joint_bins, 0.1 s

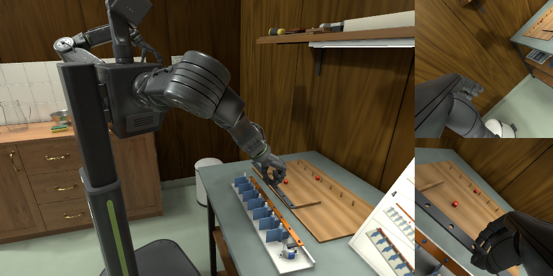R joints 45 110 -83 134 26 -40 86, 329 -439 893, 1 0 -100, 93 -37 0, 12, tips 13 26 105, 20 51 106, 5 50 106, -9 35 51, -18 34 47. L joints 56 128 -25 125 137 -69 -12, 291 359 1231, 0 0 -100, -90 43 0, 81, tips 13 10 103, 18 -89 104, 3 -90 105, -11 -90 102, -24 -88 86. Torso joints 729. Camera -208 -868 1310, 52 77 -36, 82 -58 -4

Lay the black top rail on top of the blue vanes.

130 133 119 129 118 133 133 0 128 128 128 128 128 128 128 128 128 128 128 128 128 128 128 128 128 128 128 128 128 128 255 128 128 128 128 128 128 128 128 128 128 128 128 128 128 128 128
